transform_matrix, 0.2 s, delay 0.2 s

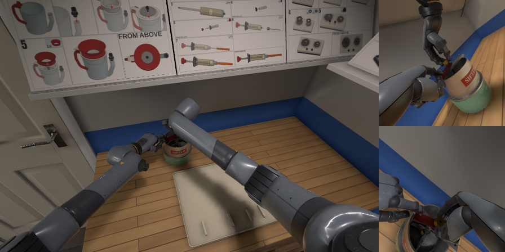R 741 -176 174, 0 2 -100, 100 -1 0, 17, tips 16 30 123, 25 65 124, 6 62 124, -13 41 63. L 722 -72 119, 32 -34 -89, -61 64 -46, 0, tips 35 -77 94, 30 -110 120, 6 -40 65, -13 -37 60. Base. Camera 146 -28 742, 71 -25 -66, -33 -94 0
right matrix: 0.014 1.000 0.001 0.741 1.000 -0.014 0.018 -0.176 0.018 0.001 -1.000 0.174; gripper: 0.017; thumb: 0.016 0.030 0.123; index: 0.025 0.065 0.124; middle: 0.006 0.062 0.124; ring: -0.013 0.041 0.063
left matrix: -0.721 -0.615 0.320 0.722 -0.693 0.638 -0.335 -0.072 0.002 -0.464 -0.886 0.119; gripper: 0.000; thumb: 0.035 -0.077 0.094; index: 0.030 -0.110 0.120; middle: 0.006 -0.040 0.065; ring: -0.013 -0.037 0.060
base: 0.000 0.000 0.000

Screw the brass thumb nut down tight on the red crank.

right matrix: 0.739 0.674 0.005 0.744 0.674 -0.739 0.016 -0.174 0.015 -0.008 -1.000 0.171; gripper: 0.003; thumb: 0.017 0.031 0.123; index: 0.025 0.065 0.123; middle: 0.006 0.061 0.124; ring: -0.013 0.041 0.062
left matrix: -0.721 -0.623 0.303 0.722 -0.693 0.649 -0.314 -0.070 -0.001 -0.436 -0.900 0.110; index: 0.029 -0.097 0.125
